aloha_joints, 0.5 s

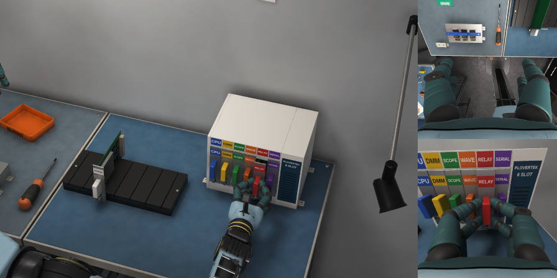R joints 22 51 -33 70 72 17 76, 674 -447 972, 100 -1 2, -1 -100 -1, 7, tips 18 -13 130, 19 10 131, -19 11 130, -19 -12 130. L joints 140 25 -127 67 -46 99 -59, 517 196 1267, 0 0 -100, 0 -100 0, 112, tips 19 66 131, 19 -66 131, -19 -66 131, -19 66 131. Torso joints 743. Base. Camera -525 -669 2197, 72 21 -66, 30 -95 2
[2.452, 0.432, -2.213, 1.162, -0.795, 1.736, -1.037, 1.00, 0.019, 0.066, 0.131, 0.019, -0.066, 0.131, -0.019, -0.066, 0.131, -0.019, 0.066, 0.131, 0.379, 0.882, -0.568, 1.226, 1.252, 0.301, 1.328, 0.06, 0.018, -0.013, 0.130, 0.019, 0.010, 0.131, -0.019, 0.011, 0.130, -0.019, -0.012, 0.130, 0.743, 0.000, 0.000, 0.000]

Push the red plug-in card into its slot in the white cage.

[2.453, 0.433, -2.212, 1.165, -0.794, 1.737, -1.036, 1.00, 0.019, 0.066, 0.131, 0.019, -0.066, 0.131, -0.019, -0.066, 0.131, -0.019, 0.066, 0.131, 0.241, 0.942, -0.477, 1.357, 1.328, 0.285, 1.256, 0.11, 0.018, -0.016, 0.130, 0.019, 0.013, 0.131, -0.019, 0.014, 0.130, -0.019, -0.015, 0.130, 0.743, 0.000, 0.000, 0.000]
